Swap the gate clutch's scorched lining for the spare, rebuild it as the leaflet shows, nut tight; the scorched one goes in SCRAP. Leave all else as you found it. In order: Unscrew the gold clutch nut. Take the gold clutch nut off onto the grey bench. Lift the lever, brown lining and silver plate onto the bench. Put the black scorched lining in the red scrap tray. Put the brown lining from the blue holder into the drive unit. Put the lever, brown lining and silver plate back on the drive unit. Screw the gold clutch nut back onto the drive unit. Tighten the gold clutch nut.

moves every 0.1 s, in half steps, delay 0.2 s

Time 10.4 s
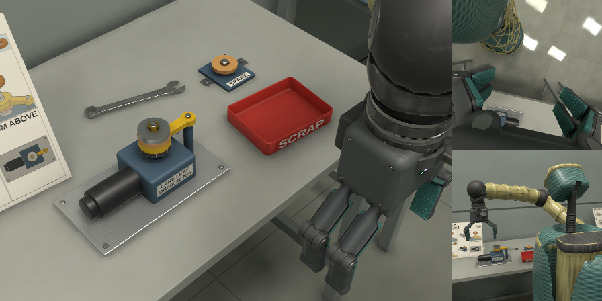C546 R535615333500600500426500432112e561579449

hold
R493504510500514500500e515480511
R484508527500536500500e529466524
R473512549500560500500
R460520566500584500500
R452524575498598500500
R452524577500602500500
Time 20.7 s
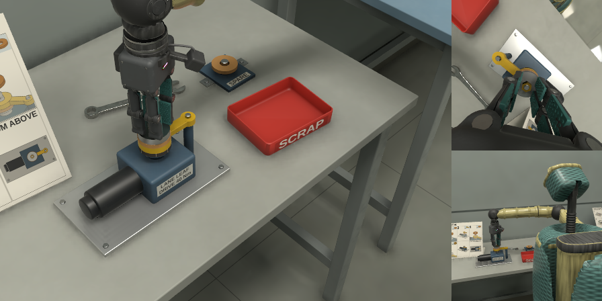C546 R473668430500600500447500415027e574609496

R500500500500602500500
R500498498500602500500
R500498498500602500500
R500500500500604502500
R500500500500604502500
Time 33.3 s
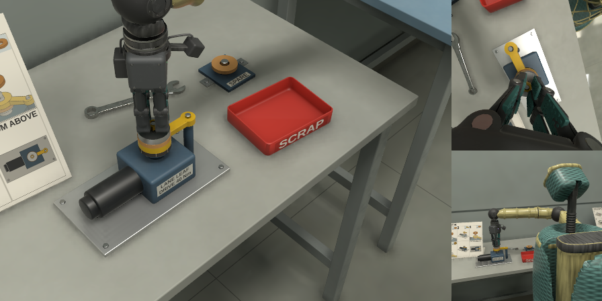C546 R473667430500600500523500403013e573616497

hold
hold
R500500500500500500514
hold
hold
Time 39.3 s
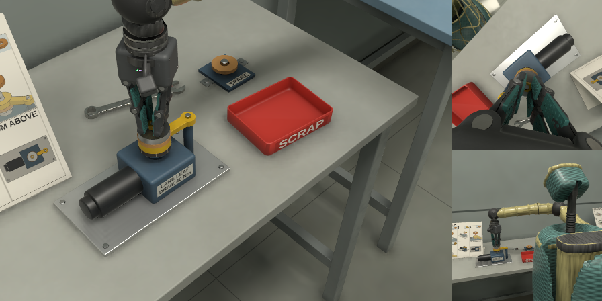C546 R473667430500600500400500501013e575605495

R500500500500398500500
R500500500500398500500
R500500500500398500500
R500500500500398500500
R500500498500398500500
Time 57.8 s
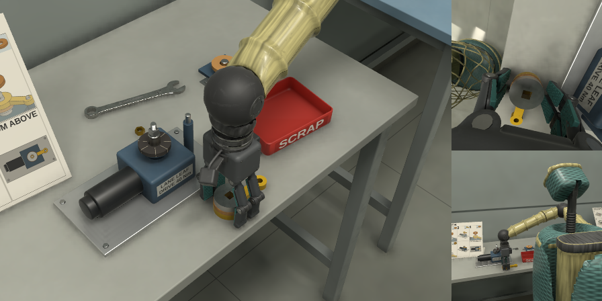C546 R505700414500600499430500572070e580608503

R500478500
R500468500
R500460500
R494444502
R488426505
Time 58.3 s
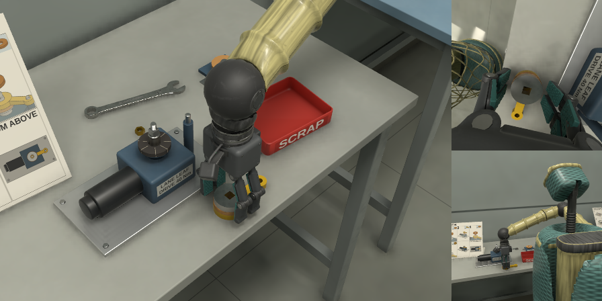C546 R505694414500600499430500572070e582604503

R473414513
R459410520
R442414527
R430424532502500500504
R420444536
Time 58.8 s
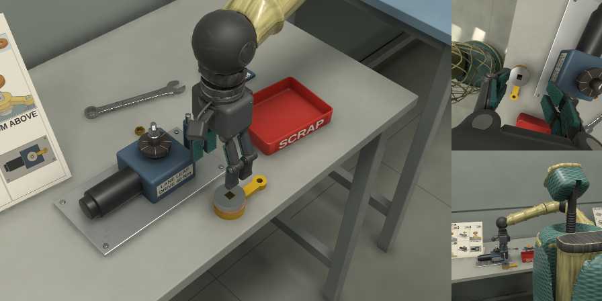C546 R500675417500600499430500572070e584596501

R414466539
R420504538
R434542532
R459566520
R479570509
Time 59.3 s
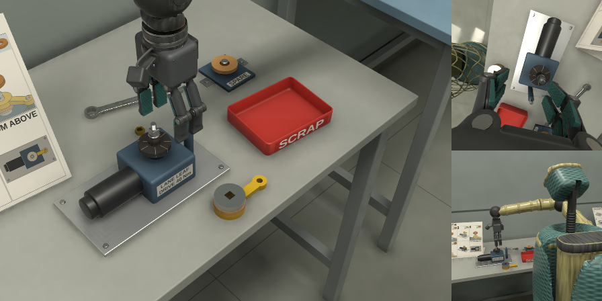C546 R477664428501600500430501572074e576598494

R494556502
R500534500
R500516498
hold
hold
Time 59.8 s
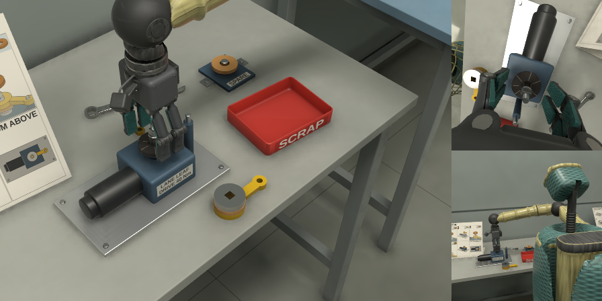C546 R473678430500600500430500572074e574604494

R502500500500500500460
R502500500500500500460
R500500500500500500460
R500500500500500500460
R500500500500500500490
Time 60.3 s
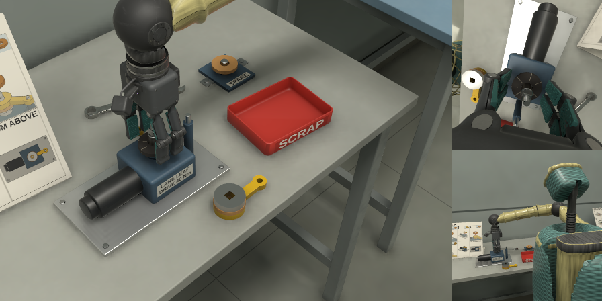C546 R473678430500600500430500572056e574604494

R500500500500500500490
R500500500500500500490
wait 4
R500486500
R500472500
R500462498
R500458498
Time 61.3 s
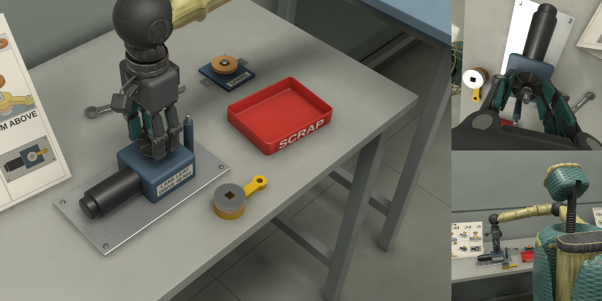C546 R473676430500600500430500572051e574603494

R500458500
R502454502
R510442507
R523434515
R550448535
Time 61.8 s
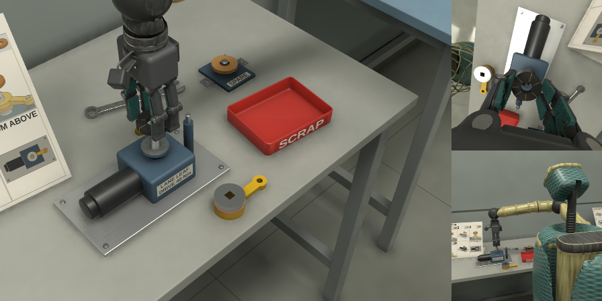C546 R473665430500600500430500572051e576598493

R573470552e567488564
R585498561e576500574
R589520563
R589534561
R587542561
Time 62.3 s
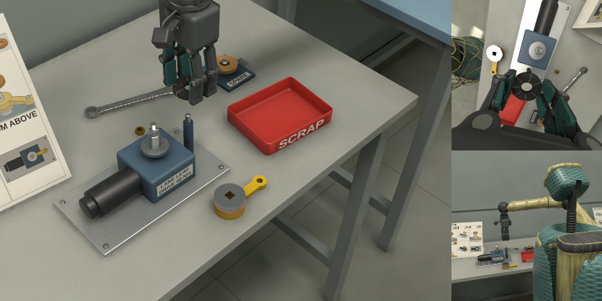C546 R493658443499600500430499572051e594593509

R585548561
R583554559
R579558554
R577562554e573536550
R573564550
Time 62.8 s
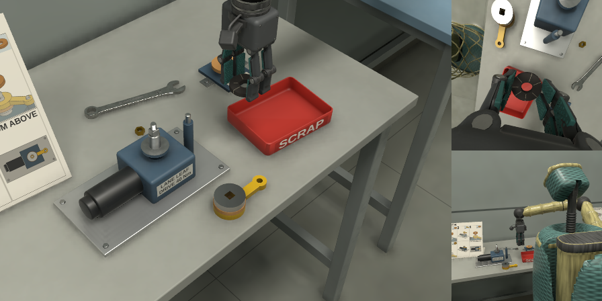C546 R514669458499600500430499572051e612597522

R566566546
R542556530
R521540513
R508522504
hold
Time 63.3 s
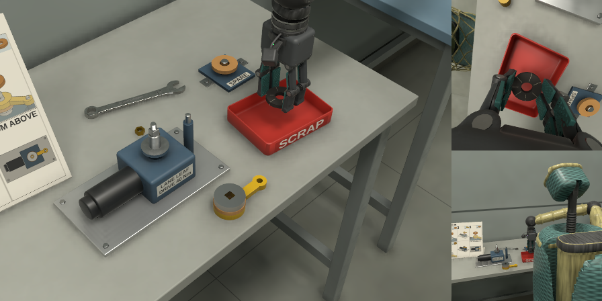C546 R530685469499600500430500572051e629606533

hold
hold
R498500498
hold
hold
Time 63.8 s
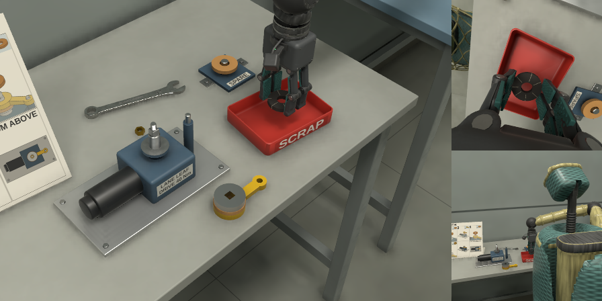C546 R530687469500600500430500572051e630607533

hold
R498514500
R496532498
R496546498
R498548500
R500536500e496528506
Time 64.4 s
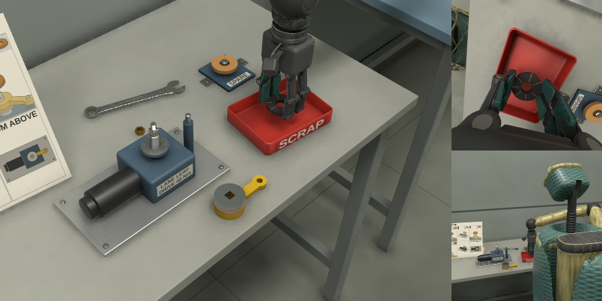C546 R530692469500600500430500572051e628609533

R500522500e498520504
hold
R500504498
hold
hold
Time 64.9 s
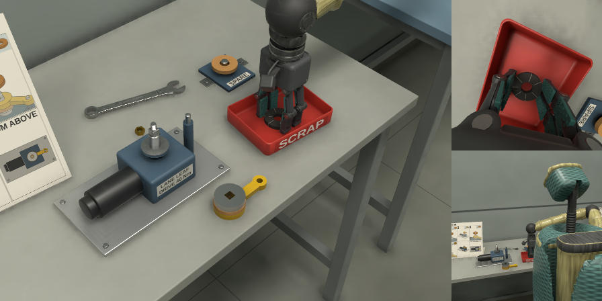C546 R529699469500600500430500572051e627613534

R500500500
hold
hold
hold
R500500500500500500516
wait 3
R500496498
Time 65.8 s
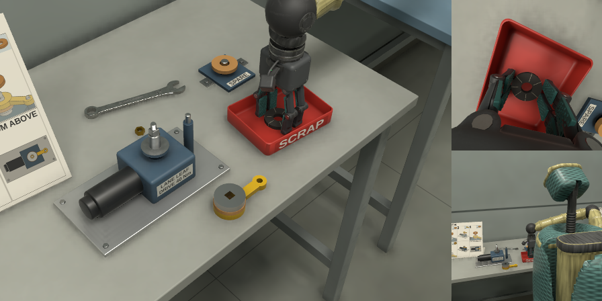C546 R529699469500600500430500572064e627613534

R500484498
R500472500
R500464500
R496456506
R483448523
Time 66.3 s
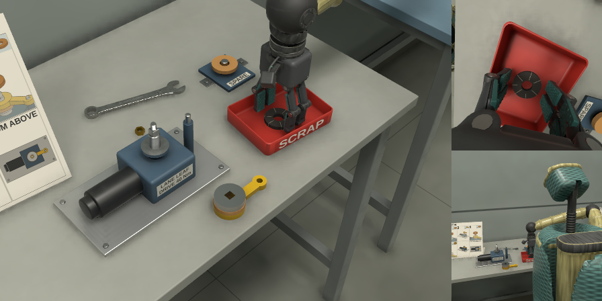C546 R530695469500600500430500572067e628610534

R470446542
R452456565
R442470579500500500518e492506500
R437482587
R439492587
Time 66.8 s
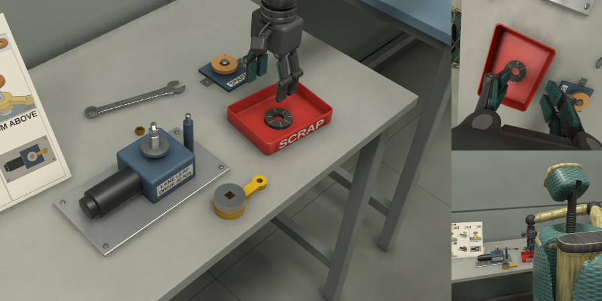C546 R522682480500600500430500572067e629607533

R439502587
R442514579
R452528563
R470532542
R485528519
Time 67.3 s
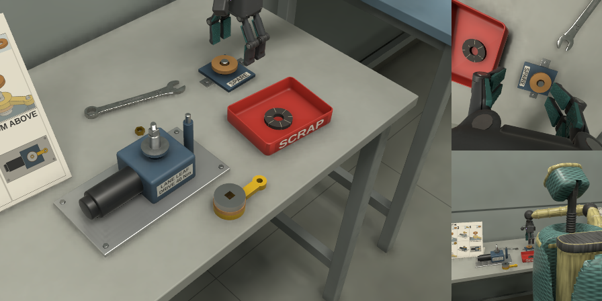C546 R506682503500600499430501572085e622611531

R496520504
R500512498
hold
hold
hold
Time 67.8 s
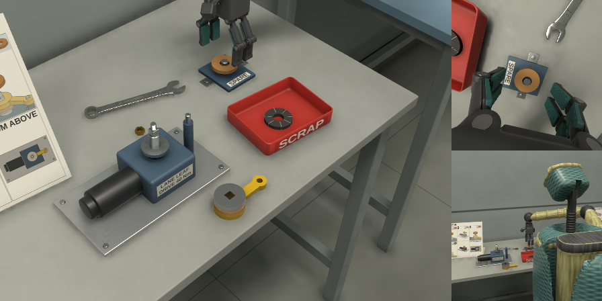C546 R503687507500600500430500572085e620614531

R498518498500500500485
R498536498
R498538498e492524502
R498526498e494520502
R500514498
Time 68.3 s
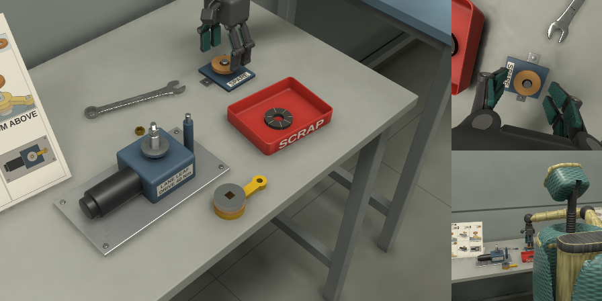C546 R503693507500600500430500572070e619617532

hold
hold
R500498500500500500460
R500498500500500500460
R500500500500500500460
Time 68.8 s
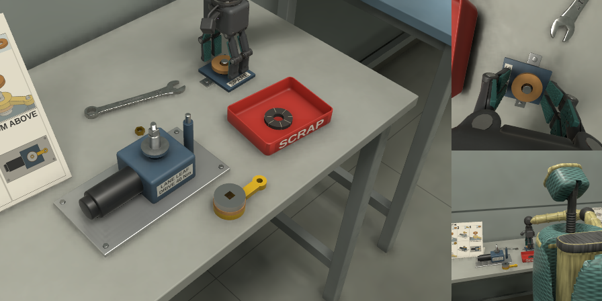C546 R502695507500600500430500572070e619618532

R500500500500500500460
R500500500500500500490
R500500500500500500490
R500500498500500500490
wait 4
R500486500
R498472498
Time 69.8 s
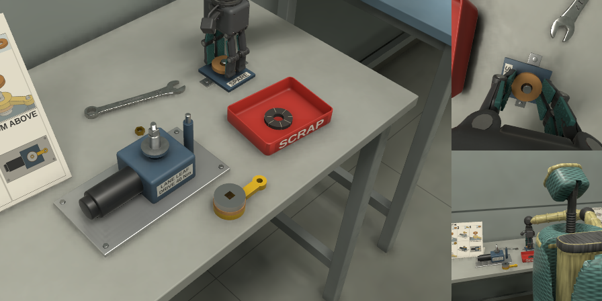C546 R503695507500600500430500572051e619618532

R493460484
R486456463
R477454439
R470452422
R467454414
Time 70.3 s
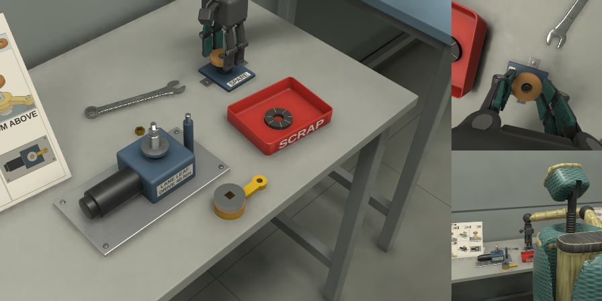C546 R501688503499600500430500572051e618614530

R467456412
R467460412
R467462410e446482461
R467464408e450484461
R467466410500500500500
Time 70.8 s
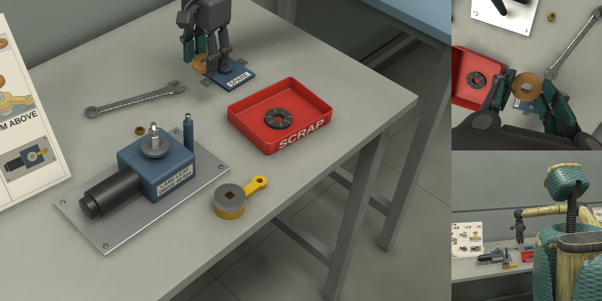C546 R491675478500600500430500572051e602605520

R467468408
R465468406
R465470408
R465474408
R465478408
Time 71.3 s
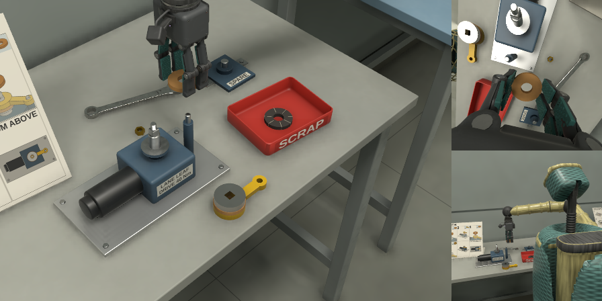C546 R482666453500600500430500572051e588599506

R467484412
R476496431
R485510453
R491520477
R496526494
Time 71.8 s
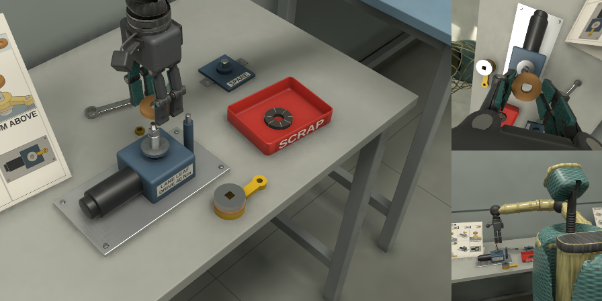C546 R474662431500600500430500572051e576598493

R500524500
R502518500
R500510500
hold
hold
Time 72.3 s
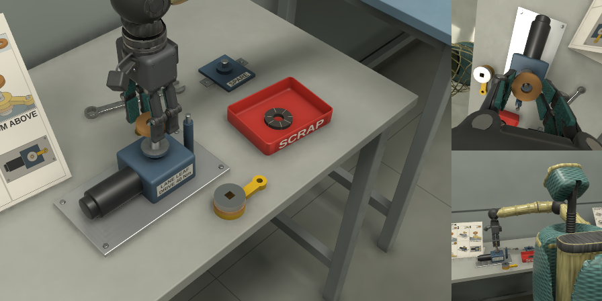C546 R473668430500600500430500572051e575600493

hold
R502500500
R502506500
R500510500
R500510498
R500510498
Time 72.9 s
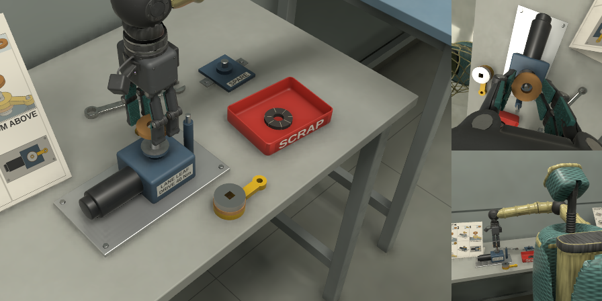C546 R473669430500600500430500572051e575601494

R500510500
R500512500
R500512500
R502510500
R500498500
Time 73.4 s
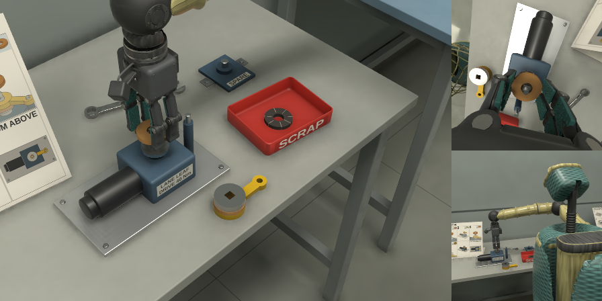C546 R473672430500600500430500572051e574602494

hold
hold
hold
hold
hold
hold
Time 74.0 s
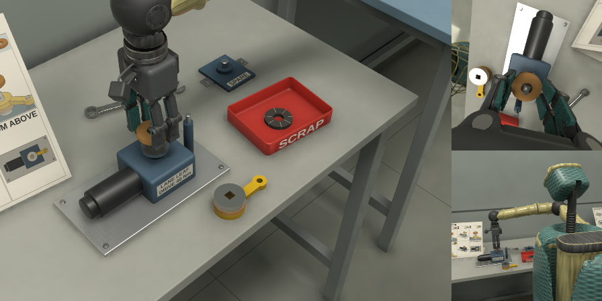C546 R473672430500600500430500572051e575602494

R500496500
R500494500
R500498500
R500504500
R498508500
R500510500
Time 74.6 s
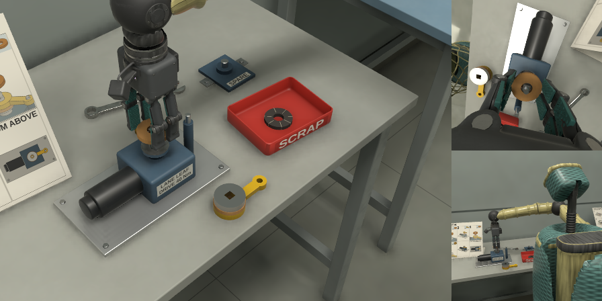C546 R473672430500600500430500572051e575602494

R500514500
R498516502
R498510500
R498510500
R498512502
